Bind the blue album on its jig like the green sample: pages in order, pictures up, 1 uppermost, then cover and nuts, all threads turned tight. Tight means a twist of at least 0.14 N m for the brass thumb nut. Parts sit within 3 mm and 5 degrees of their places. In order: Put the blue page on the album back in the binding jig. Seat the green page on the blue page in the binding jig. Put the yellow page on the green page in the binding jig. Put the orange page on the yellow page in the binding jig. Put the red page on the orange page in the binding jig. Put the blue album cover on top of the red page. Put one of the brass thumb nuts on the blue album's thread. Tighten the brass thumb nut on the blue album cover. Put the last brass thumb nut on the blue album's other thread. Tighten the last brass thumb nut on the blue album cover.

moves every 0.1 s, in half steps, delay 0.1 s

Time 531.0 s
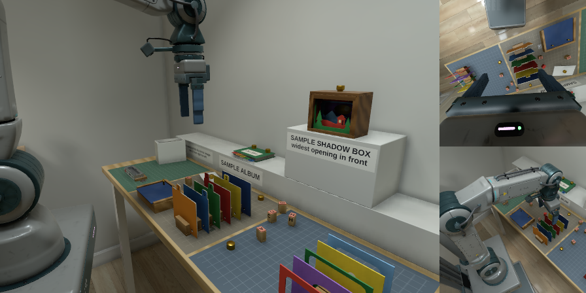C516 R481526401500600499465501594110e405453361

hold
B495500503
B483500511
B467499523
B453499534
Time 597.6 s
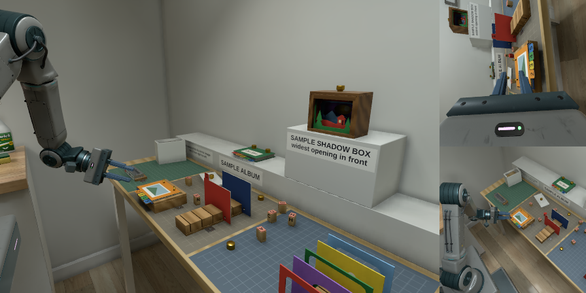C516 R429575445593535505467591476026e384479407

R550454483479500532500
R557460483479500532500
R566468483478500529500
R570474484478498529500
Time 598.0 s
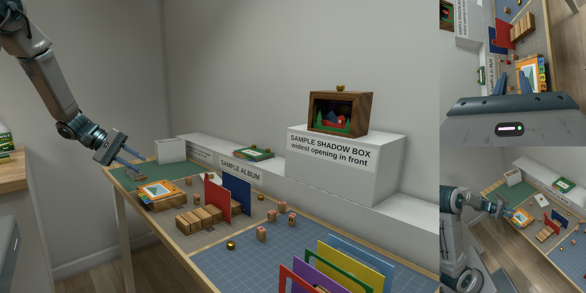C516 R440566441583555497448577462026e387467389

R575482484479498532500
R580484483479500532500
R584488485478500529500
R584492485478500529500
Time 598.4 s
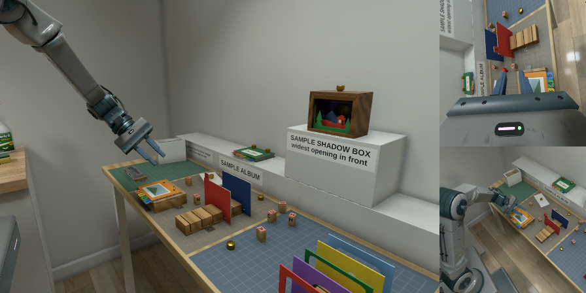C516 R453563438571569489435560453026e393465381

R585492483478498529500
R585494483477498531500
R581500485477498531500
R574508489478500529500
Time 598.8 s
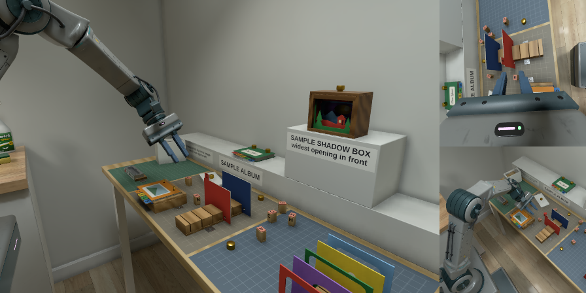C516 R473561434552581475423532445026e405469381

R568518492478500529500
R561526492478500529500
R547526495482500522500
R532520498488500516500
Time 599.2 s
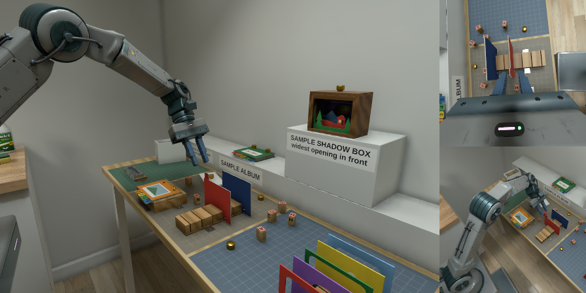C516 R485564432536586463419510442026e419481386

R514510499
hold
hold
hold
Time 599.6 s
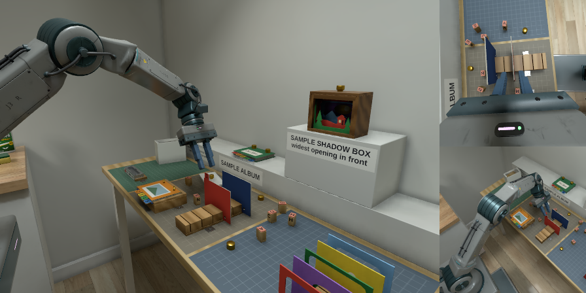C516 R489567432530586459418500442026e424487388

hold
R500508500
R498518499
R498526499
R498528499
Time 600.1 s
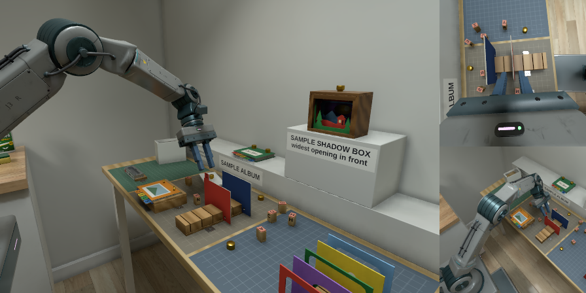C516 R489568432530586459419501442026e424487389

R498526499
R498522499
R500512500
hold
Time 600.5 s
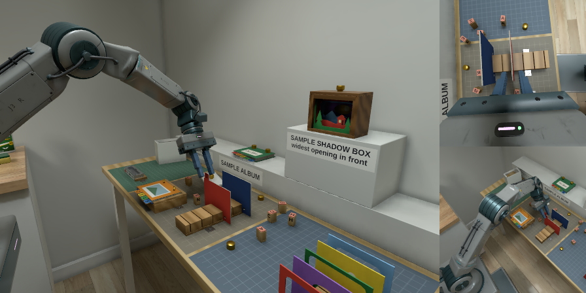C516 R489574431530586459419501442026e425489390

hold
R500500500500498500474
hold
hold
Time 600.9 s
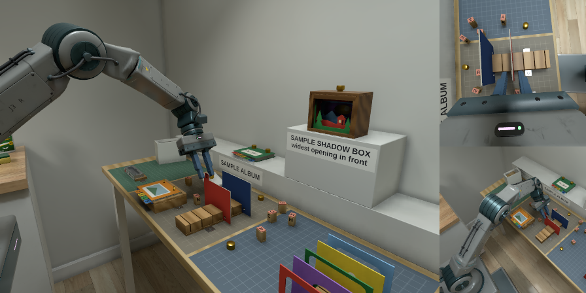C516 R489575432530586459419501441008e425489390

hold
R500488500
R500470500
R497448501501500498500e492482486
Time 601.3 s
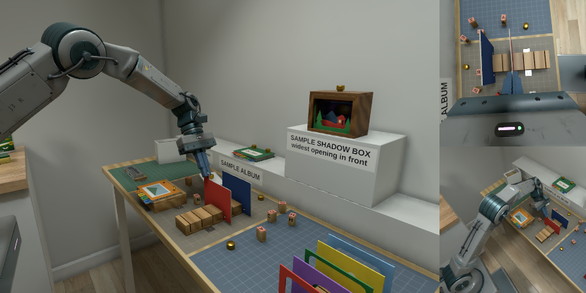C516 R489574432530586459419501441001e425489389

R489432503503500495500
R477418507508500486500
R459410515516500477500
R446414521522500471500
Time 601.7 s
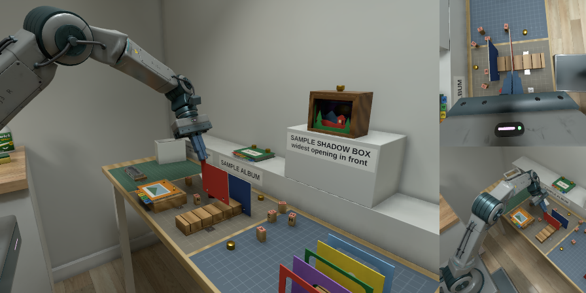C516 R486559433536585463419509441001e421482386

R437426523523500469500
R430448528523500469500
R419470533524500468500
R410492537524502468500
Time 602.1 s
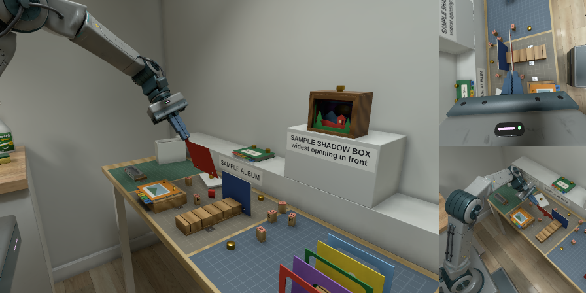C516 R474546437553581475424532444001e404468379

R405510541523502469500
R404524543522500471500
R407538542523500469500
R412552538523500469500
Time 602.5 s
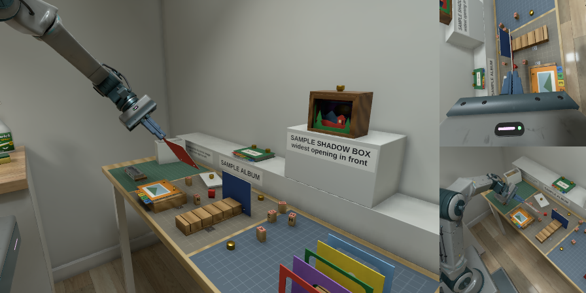C516 R453548447572568489436560453001e392463380

R418566532522500471500e485524556
R426576526521502473500e493534570
R439584520521502473500e494546580
R452576513519500476500
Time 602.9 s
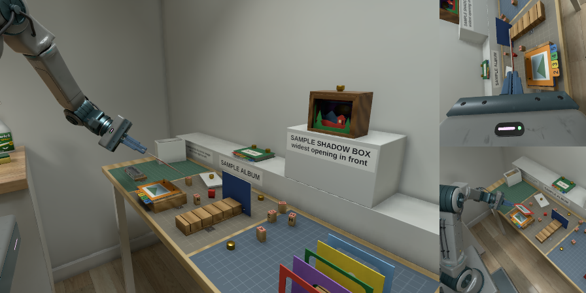C516 R437561454585552499451579464001e387467390

R468558507512500484500
R483534501508500491500
hold
hold
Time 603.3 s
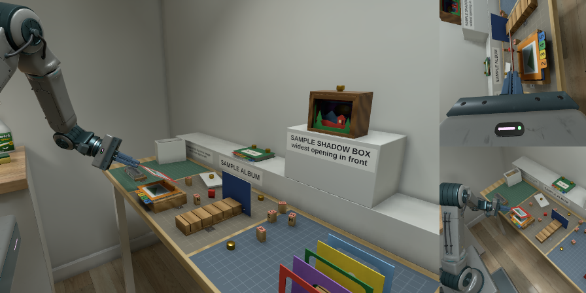C516 R431572456590542504460587471001e386476403

hold
R500500500
hold
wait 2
R498508499502500497500
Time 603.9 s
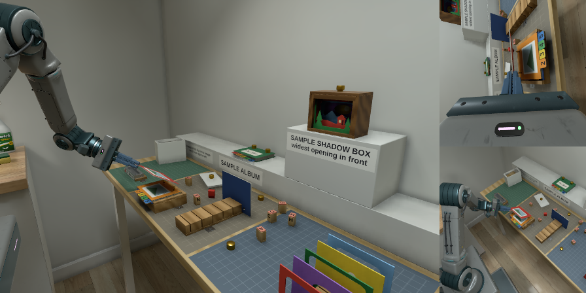C516 R431572456590543504460587471001e386476403

R497518498507500492500
R496532495511500486500
R494538494513500482500
R494542494512500479500
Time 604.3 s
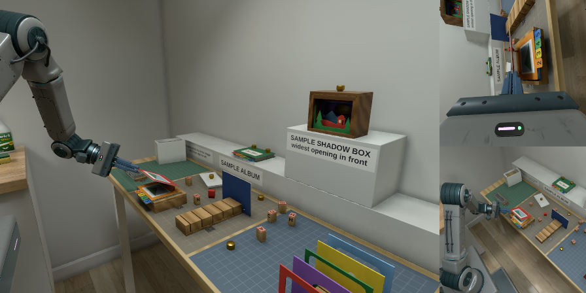C516 R430577455593536506466591476001e385479407

R496538495515500479500
R498532496513500482500
R498522496510502487500
R498510499505500491500
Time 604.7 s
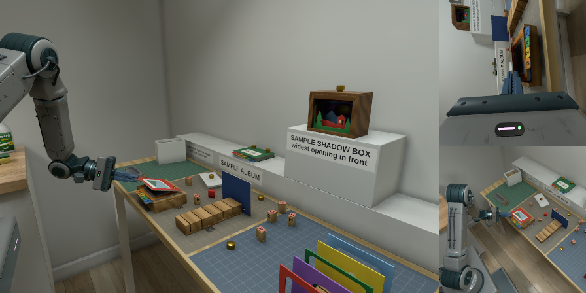C516 R429584455597523509479597485001e383489417

R501504498502500497500
R501500498
hold
R500500500500500500540
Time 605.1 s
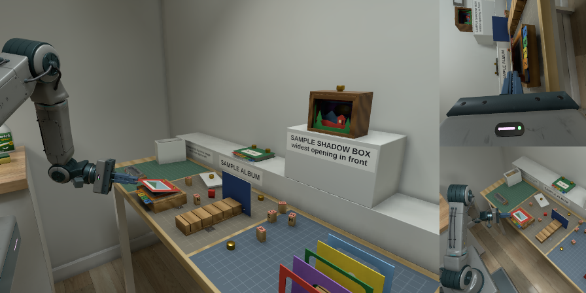C516 R429585454598520509481597486001e383492419

R500500500500500500540
R500500500500500500540
R500498500500500500511
R496498500
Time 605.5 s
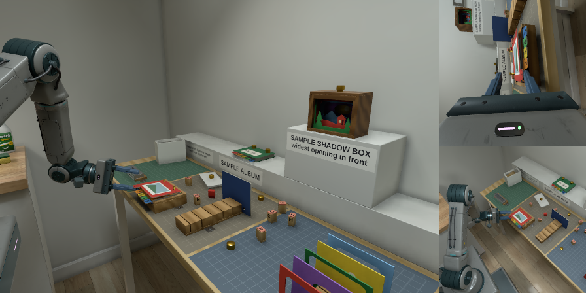C516 R429585454598520509481597486048e383492419

R482496499
R470492496499500502478
R467484489494500506500
R479472485491500511500
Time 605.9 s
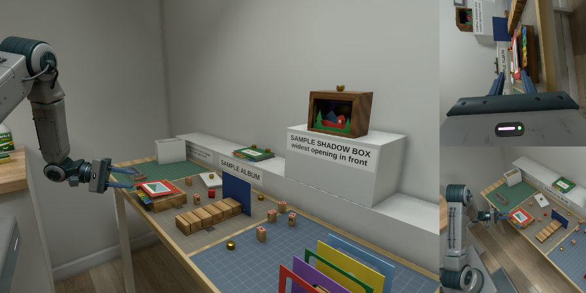C516 R425584454597521509480597486026e381491419

R509462477485502521500
R539456474481502528500
R559454472477500531500
R566456472476500532500
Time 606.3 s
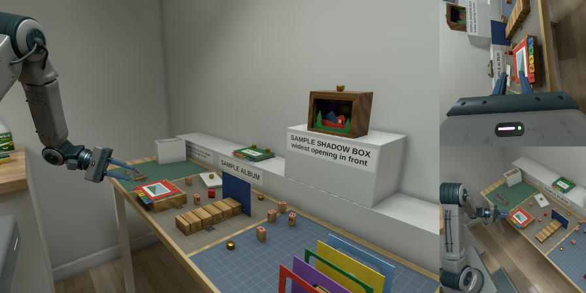C516 R428576449593537505466591475026e383480408

R576462473476500532500
R584468476479500532500
R595476478479500532500
R601480479479500532500
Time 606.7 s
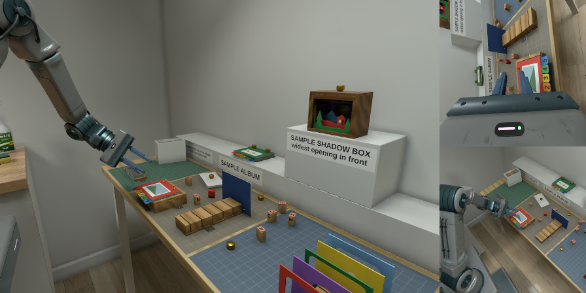C516 R444569444582557496447575461026e389469391

R606486479478498529500
R607490480479498527500
R607492480479498527500
R609492481481500528500
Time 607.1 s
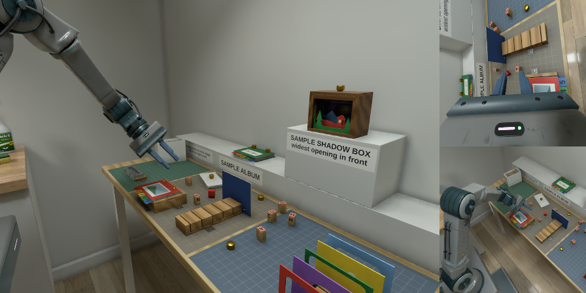C516 R463566439570570488434558452026e399468384

R607492480481500528500
R607494480479498527500
R606498482479498527500e586560505
R605504484478498529500
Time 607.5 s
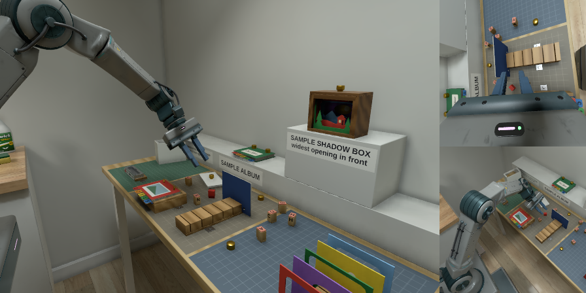C516 R488565434553581475423532445026e413475383

R598516488478500529500
R587524494478498529500
R564524498482498522500
R543518498487500513500
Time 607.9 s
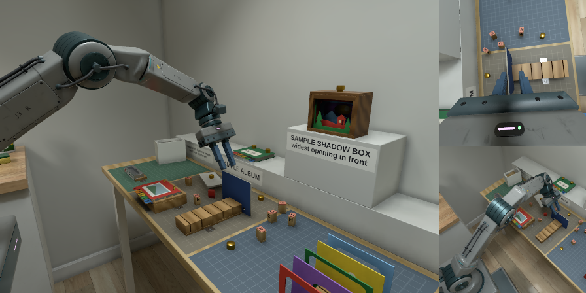C516 R505568432536586463419509442026e431494388

R519508500494500506500
hold
hold
R500498500
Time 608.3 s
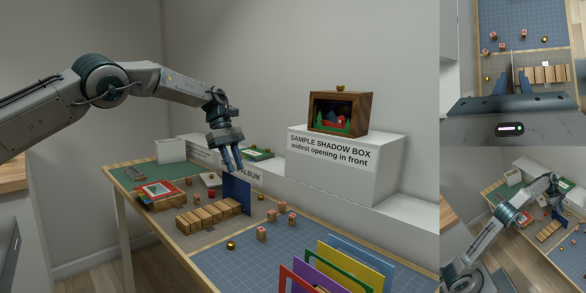C516 R511570432530586458419500442026e435504392

hold
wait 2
R500508500
R499518502
R499526502
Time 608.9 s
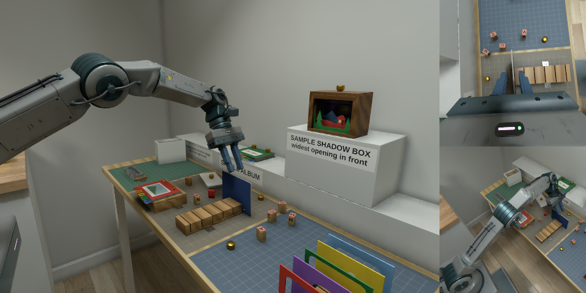C516 R511570432530586459419500442026e435504392

R499528502
R500524500
R500520500
R500512500
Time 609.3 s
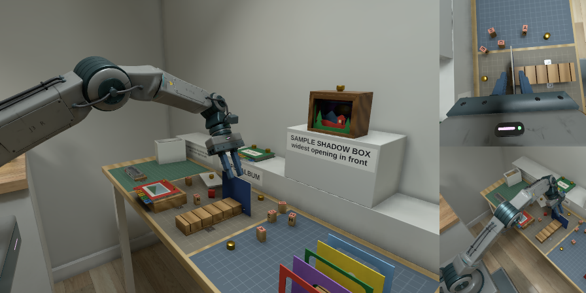C516 R511576432530586458419500442026e436506393

hold
hold
R498500499500500500474
hold
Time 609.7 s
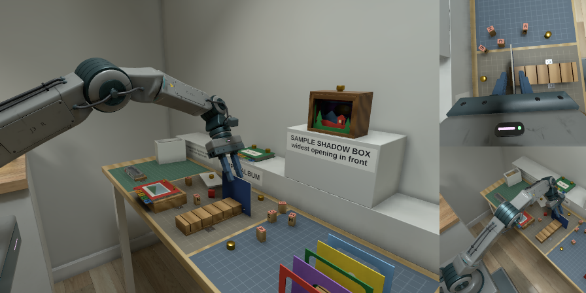C516 R511577432530586459419500442026e436506393

hold
hold
R500496500
R500482500
R500464500
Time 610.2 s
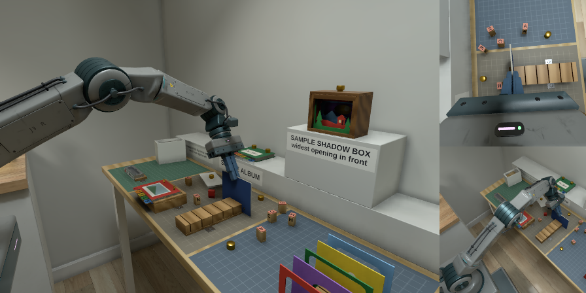C516 R510577432530586458419500442002e436506393

R496444502502500497500
R490430506504500493500
R474420512512500484500
R459420518519500476500
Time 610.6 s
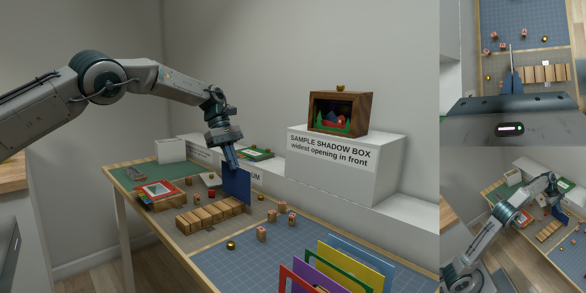C516 R510569432531586459419502442002e433501392

R447424519522500471500
R438438521522500471500
R426458523522500471500e429422467
R414474523522500471500
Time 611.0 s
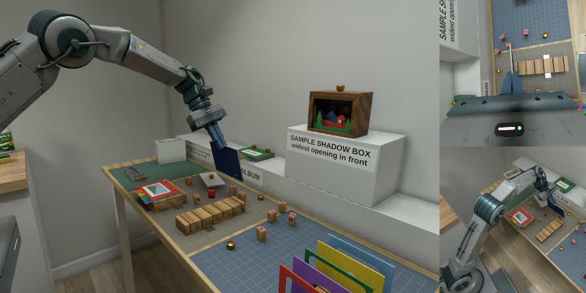C516 R501554436546583470421523443002e420482385

R404492524522500471500
R400506524521502473500
R398518523518502474500
R399524521517500475500
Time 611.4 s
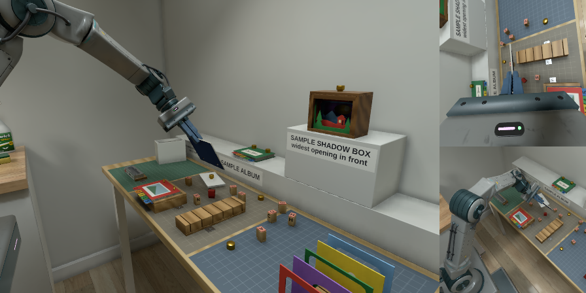C516 R481550442566574484430551449002e405469381

R401532518519500476500
R405540515519502476500
R410550509519502476500
R416560508520500475500
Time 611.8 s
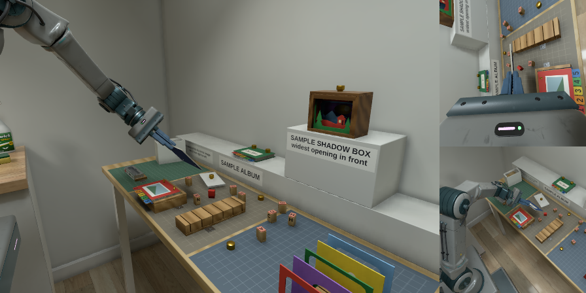C516 R460556446578562494442569457002e394466384

R426568503519500476500e491528555
R434570500516500477500e497538563
R454556498513502482500
R470538499509500489500
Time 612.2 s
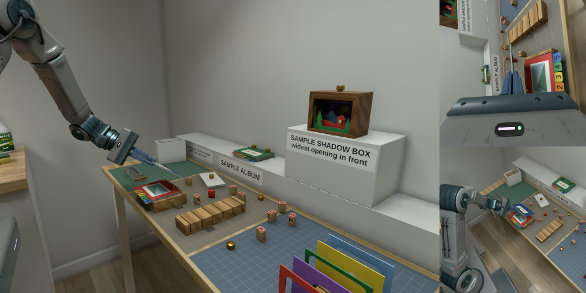C516 R445569448588548502456583467002e391471394

R488518497505500496500
hold
hold
hold
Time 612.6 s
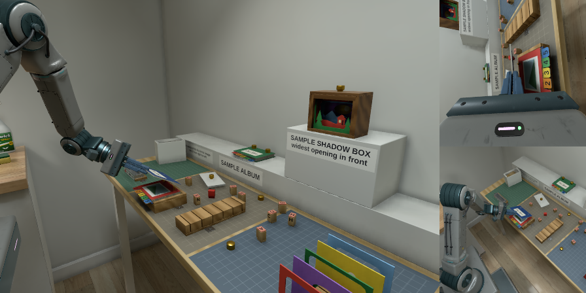C516 R441574448590543504460587471002e390474399

hold
R498508499503502495500
R498518496508502491500
R498528496511500486500
R497534493513500482500
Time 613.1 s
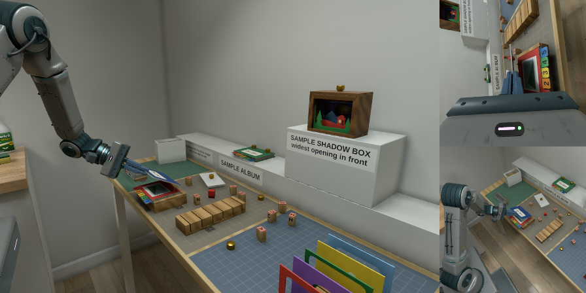C516 R440575447591541504461588472002e390476402

R496536495512500479500
R496534495512500479500
R498526496513500482500
R499520497510500487500
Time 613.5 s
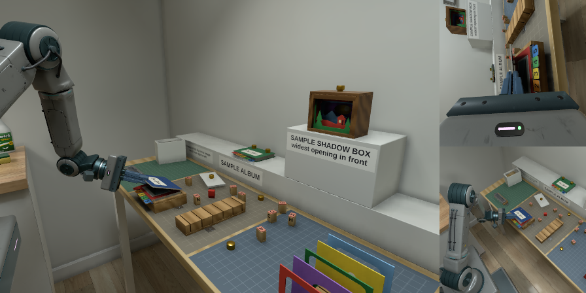C516 R439583447596527508475595482002e390485412

R500512500506500494500
hold
hold
hold
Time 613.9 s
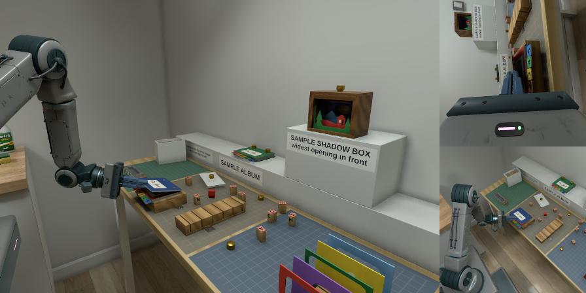C516 R439585446598519509482597487002e389490416

R503500499499500502520
hold
hold
hold
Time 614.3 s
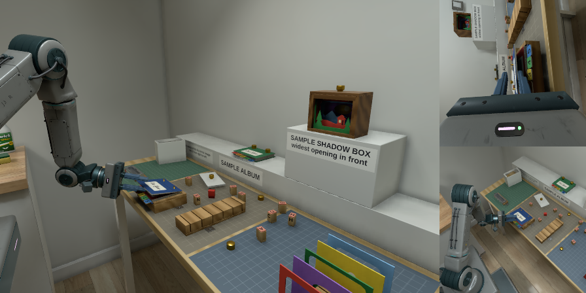C516 R439585446598520509481597486022e390490416

R491498499
R476494497
R463488496498500503500
R454482496492500509500
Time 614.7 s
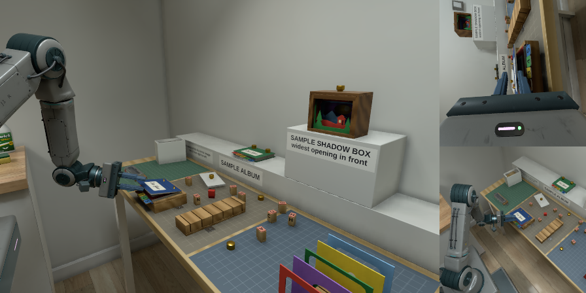C516 R436585446597521509481597486022e389489416

R463474496485500521500
R480468498475502534500
R496464500470502543500
R499462502468500546500
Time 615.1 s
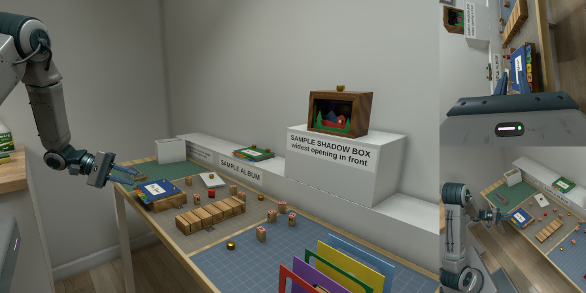C516 R430579445592538504464590474022e386480408

R498464503471496548500
R499468502477494549500
R499472502483492553500
R499476502488488558500
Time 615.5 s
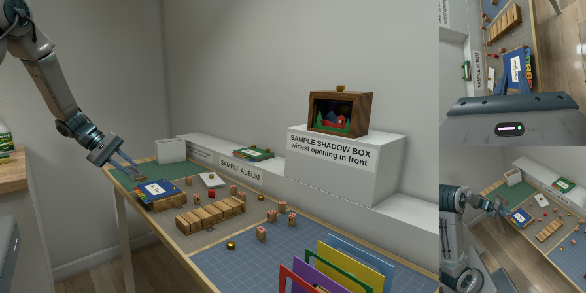C516 R430572445574567496438566458022e388468391

R499480502494486561500
R502484501500486563500
R501488503502486564500
R501490503502486564500
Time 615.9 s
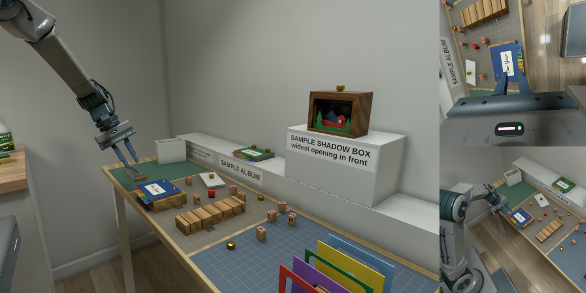C516 R430568445539592498420532449022e394463378

R502492501501486557500e572518469
R500492500502490543500
R498496499500494528500
R497498501500496512500
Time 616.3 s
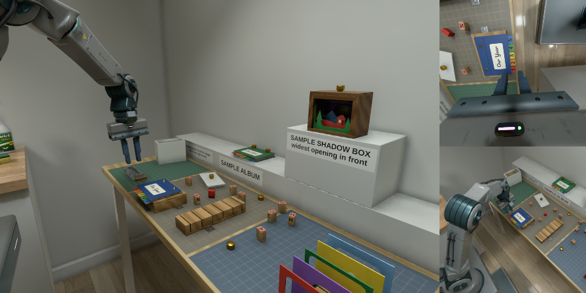C516 R430567445504600501418504442022e406466371

hold
R499500497500500500500
hold
B505500500
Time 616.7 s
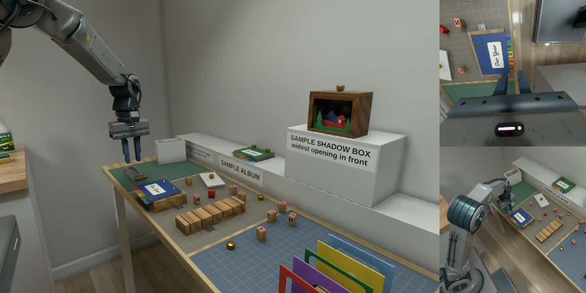C516 R430567445501600501419501441022e408467370

R500500500 B517500500
B533500500
B546500499
B553500498
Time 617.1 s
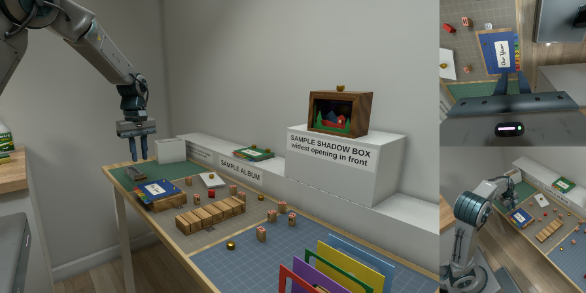C516 R436566450501600500419501441022e414467374

B552500498
B544500498
B528500498
B511500499
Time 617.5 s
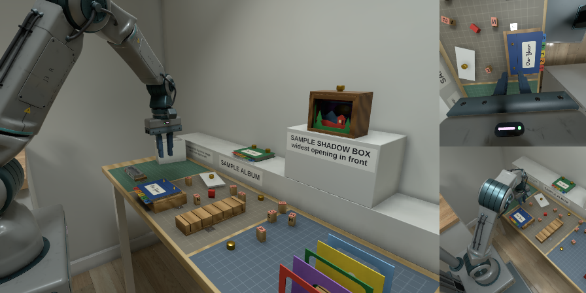C516 R453567460501600500419501441022e431467385

hold
hold
hold
hold
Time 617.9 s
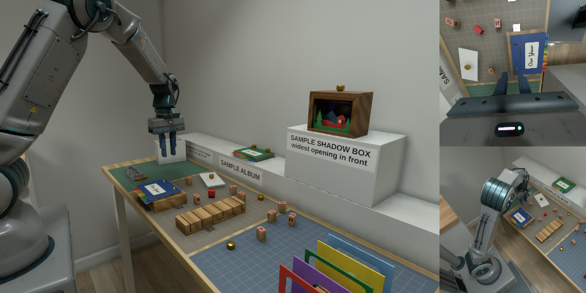C516 R455567461501600500419501442022e434467386

hold
hold
hold
hold
